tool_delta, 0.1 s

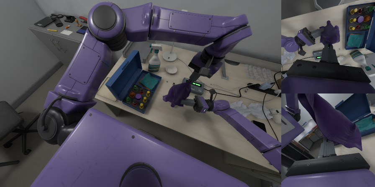R 251 517 221, -98 4 19, 19 42 89, 2. L 244 366 267, -3 100 -4, -72 0 70, 3. Base. Head 25 62. Camera 698, 0 88 47, 100 0 0

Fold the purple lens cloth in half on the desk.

R500502500500500499501 L500500500500500500498 B500500500
